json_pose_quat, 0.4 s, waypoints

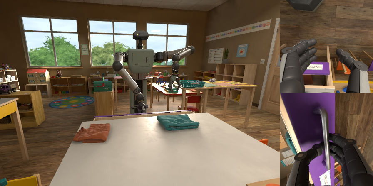R 651 -64 700, 85 1 -53, -53 -2 -85, 0, tips 0 -8 142, 23 5 146, 0 4 146, -23 4 145. L 417 298 881, -1 1 -100, 0 100 1, 47, tips 0 33 145, 23 -32 147, 0 -32 146, -23 -32 146. Base. Camera 1703 -272 1167, -96 16 -23, 16 99 0
{"right": {"position": [0.651, -0.064, 0.700], "rotation": [0.344, -0.627, 0.610, -0.342], "gripper": 0.000, "thumb": [0.000, -0.008, 0.142], "index": [0.023, 0.005, 0.146], "middle": [0.000, 0.004, 0.146], "ring": [-0.023, 0.004, 0.145]}, "left": {"position": [0.417, 0.298, 0.881], "rotation": [0.005, 0.002, -1.000, -0.005], "gripper": 0.047, "thumb": [0.000, 0.033, 0.145], "index": [0.023, -0.032, 0.147], "middle": [0.000, -0.032, 0.146], "ring": [-0.023, -0.032, 0.146]}, "base": [0.000, 0.000, 0.000]}

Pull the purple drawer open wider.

{"right": {"position": [0.634, -0.063, 0.701], "rotation": [0.343, -0.630, 0.608, -0.341], "thumb": [0.000, 0.012, 0.131], "index": [0.023, -0.007, 0.140], "middle": [0.000, -0.009, 0.139], "ring": [-0.023, -0.007, 0.140]}, "left": {"position": [0.416, 0.297, 0.881], "rotation": [0.002, 0.003, -1.000, -0.007], "gripper": 0.048}, "base": [-0.001, 0.000, 0.000]}
